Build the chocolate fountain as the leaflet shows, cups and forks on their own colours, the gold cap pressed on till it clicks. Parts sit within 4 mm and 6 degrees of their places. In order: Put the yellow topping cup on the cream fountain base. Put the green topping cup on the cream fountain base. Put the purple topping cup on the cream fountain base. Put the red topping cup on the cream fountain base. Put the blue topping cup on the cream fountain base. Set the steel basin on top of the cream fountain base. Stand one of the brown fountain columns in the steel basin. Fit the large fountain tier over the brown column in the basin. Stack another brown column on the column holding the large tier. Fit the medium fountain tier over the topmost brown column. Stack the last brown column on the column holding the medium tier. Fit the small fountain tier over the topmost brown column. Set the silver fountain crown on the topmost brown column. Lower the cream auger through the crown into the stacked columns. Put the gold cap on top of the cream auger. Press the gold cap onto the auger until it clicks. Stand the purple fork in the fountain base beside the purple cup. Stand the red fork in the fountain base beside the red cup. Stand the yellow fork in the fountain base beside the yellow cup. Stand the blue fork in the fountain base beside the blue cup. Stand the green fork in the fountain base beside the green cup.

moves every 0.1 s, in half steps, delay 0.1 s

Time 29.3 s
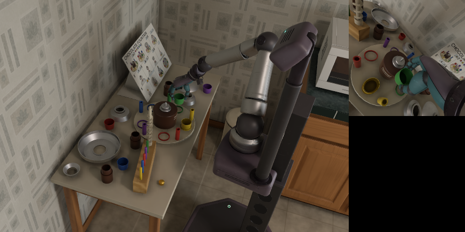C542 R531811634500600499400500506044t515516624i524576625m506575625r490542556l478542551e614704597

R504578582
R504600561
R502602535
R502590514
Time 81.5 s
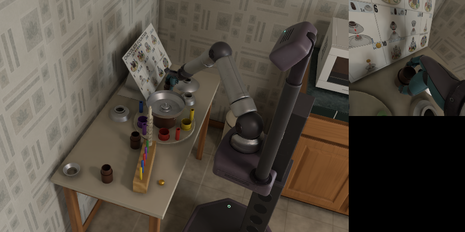C542 R518838685475597494478500597050t515513624i523579626m506578625r490540566l479539560e570726608

Rt500503500i500499500m500499500
Rt500511499i500496499m500496499r500501498l500501498
Rt501520497i499493499m500492498r500500497l501500497
Rt501521496i499491498m500491497l501500497
Rt502521496i499489498m500489497r500500497l501501497
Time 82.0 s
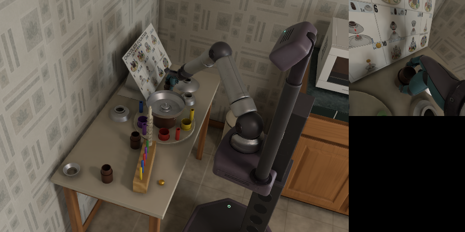C542 R518838685475597494478500597047t515515624i524577625m506577625r490540564l479539558e570726608

Ri499488498r500500497l501500497
Rr500500497l500500498
Rr500500497l500500498
hold
Rr500501497l500501498
hold
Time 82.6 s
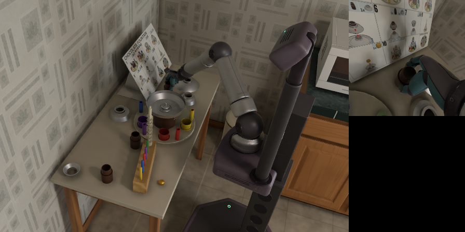C542 R518838685475597494478500597046t515515624i524576625m506577625r490540559l479540553e570726608

hold
R501496496r499501498l500501499
hold
hold
Rr500502499l500501499
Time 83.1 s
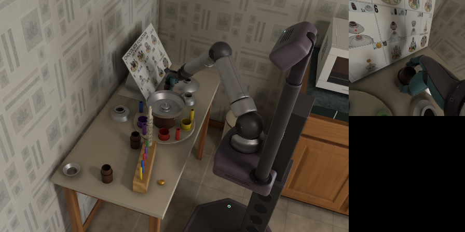C542 R518838685475597494478500597046t515515624i524576625m506577625r490542556l478541552e570726608

R500498498
hold
R500494498
R500476498
R501452496
R502420488
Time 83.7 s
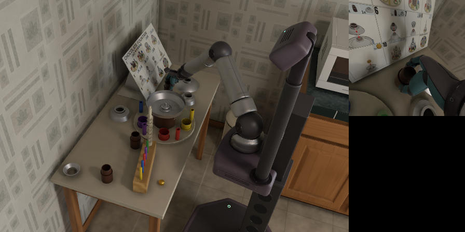C542 R518835685475597494478500597046t515515624i524576625m506577625r490543556l478542551e570724606

R502396478
R501382460
R496380440
R495390420
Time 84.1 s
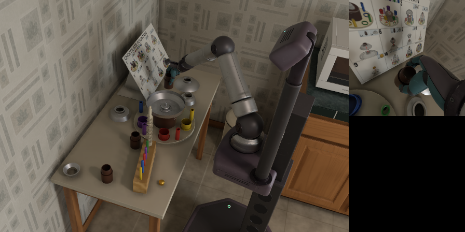C542 R518819680475597495478500597046t515515624i524576625m506577625r490543556l478542551e571714600

R494402404
R494414391500500500500
R495422386
R494426381
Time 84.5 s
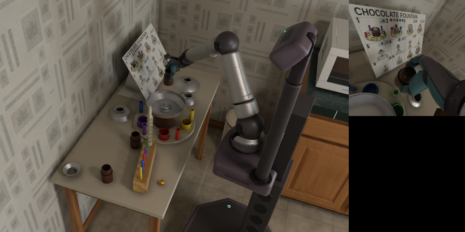C542 R516803664474597495478499598046t515515624i524576625m506577625r490543556l478542551e571699583

R494428381
R494430379
R494438379
R492464377
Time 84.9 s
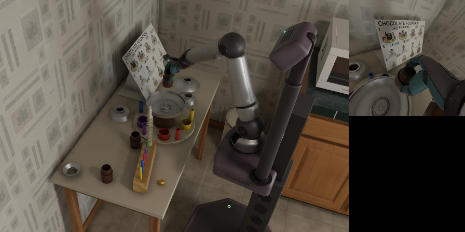C542 R515789641474597495478499598046t515515624i524576625m506577625r490543556l478542551e573686557

R494500381
R494548406
R496582439
R499592471
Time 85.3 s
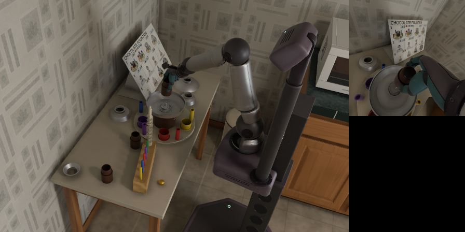C542 R514792625474597495478499598046t515515624i524576625m506577625r490543556l478542551e573684546

R502578490
R503548496
hold
R502504498
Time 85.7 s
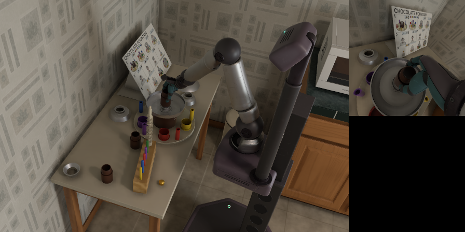C542 R514804622475597495478500598046t515515624i524576625m506577625r490543556l478542551e566688551

hold
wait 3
R502498502
hold
hold
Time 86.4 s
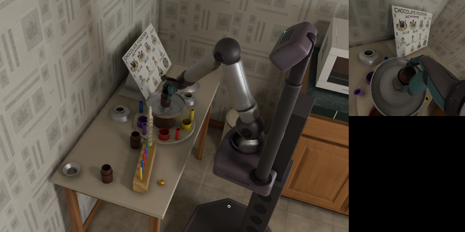C542 R514805623475597495478500598046t515515624i524576625m506577625r490543556l478542551e566688551

hold
R504512501
R504526501
R504538501
R504536501
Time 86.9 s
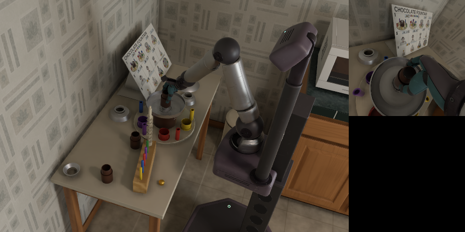C542 R514806623475597495478500597046t515515624i524576625m506577625r490543556l478542551e565688553

R504524501
R504512499500500502500
hold
R502500498
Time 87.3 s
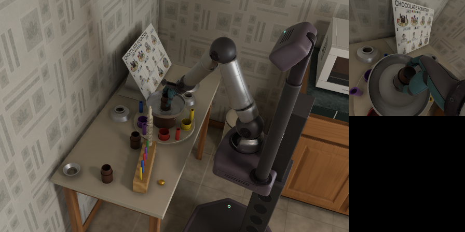C542 R514811623474597495478500598046t515515624i524576625m506577625r490543556l478542551e563690556

hold
Rt500516498i499492499m500492499
Rt500505500i500497500m500497500
Rt500499500i500501500m500501500
Rt500497500i500503500m500503500
Rt500496500i500505500m500505500
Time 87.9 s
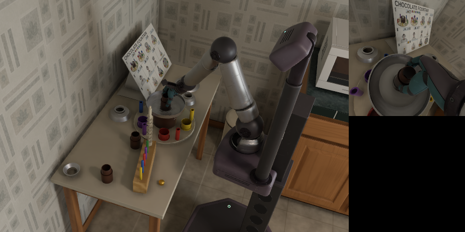C542 R514811623474596494478500597049t516513624i524577625m507578625r490543556l478542551e564690557

Rt500490500i500512500m500512500r500498504l500498503
Rt500492500i500509500m500509500r500499504l500499503
Rt500495500r500498507l501498506
Rr500500504l501499503
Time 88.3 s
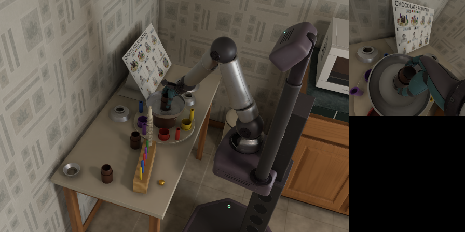C542 R514812623474596494478500597068t515505624i524588625m507588625r490542560l478540554e563690557

Rt500501500r500500504
Rr500500502l500500502
Rr500500502
Rr500500502
Rl500500502
Rr500499501
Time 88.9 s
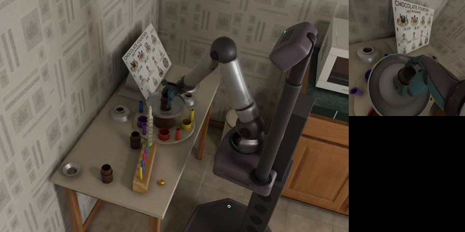C542 R514811623474596494478500597068t515505624i524588625m507588625r490541565l478540558e564690557

Rr500499501
R502496500
R502478500l501499500
R502456500
R502424500
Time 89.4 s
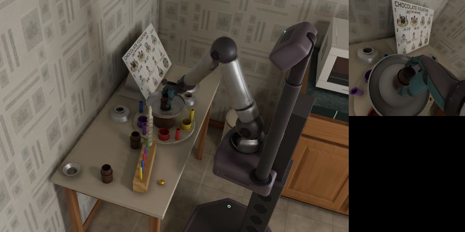C542 R514810623474596494478500598068t515505624i524588625m507588625r490540566l479539560e564690556

R505408505t500496500i500504500m500504500
R513414533501498496500
R526440565503496494500
R535482595504494490500
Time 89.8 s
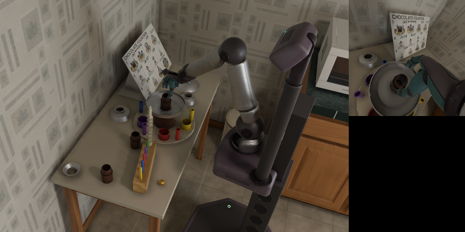C542 R515796626475597495477499597074t515502625i524592625m507592625r490540566l479539559e571685549

R542516611504494490500
R544538615502494490500
R545546615501494492500
R544546615503494492500
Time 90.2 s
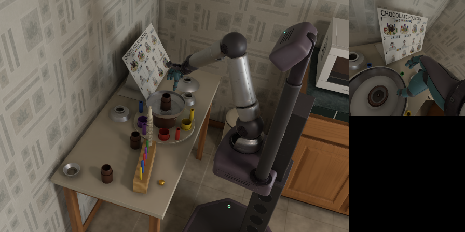C542 R522798644481598495474500596075t515502624i524592625m507592625r490540566l479539559e574688562

R545546615503494492500
R544546615506494491500
R544548615504494490500
R544548613504494490500
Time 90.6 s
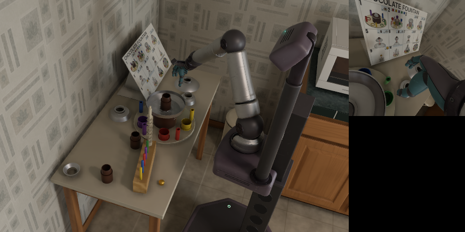C542 R529806665487599496470499595075t515502624i524592625m507592625r490540566l479539559e576695581

R544546613504494490500
R544546613506494491500
R544546613506494491500
R544546613504494490500
